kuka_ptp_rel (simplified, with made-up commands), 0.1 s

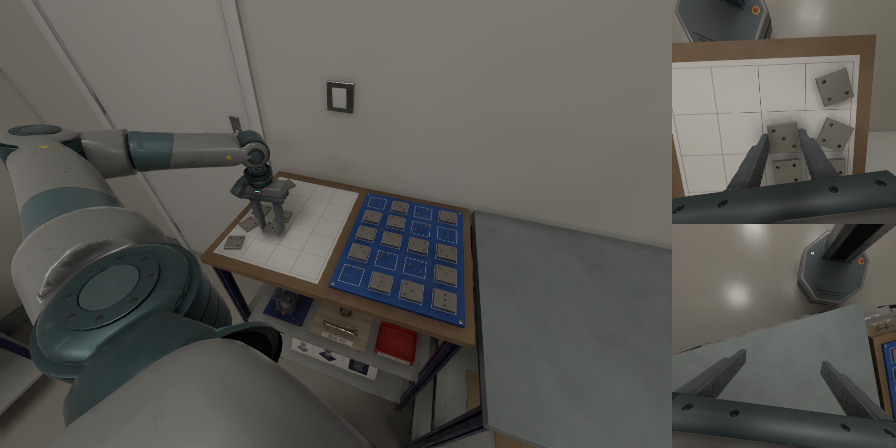R joints -31 135 30 113 123 -68 40, 519 -343 251, 0 0 -100, 0 100 0, 128. L joints 91 97 -104 117 -96 78 -128, 376 583 25, 1 -1 -100, -51 86 -1, 50. Torso joints 729. Base. Head 44 44. Camera 113 58 578, 51 49 -70, 69 -72 0

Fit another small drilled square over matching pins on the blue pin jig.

R: PTP_REL {A1 -0.06, A2 0.03, A3 0.02, A4 -0.06, A5 0.02, A6 0.00, A7 -0.03}
L: PTP_REL {A1 0.41, A2 -1.58, A3 0.93, A4 0.16, A5 0.78, A6 1.24, A7 4.67}
L: GRIP(40.3)
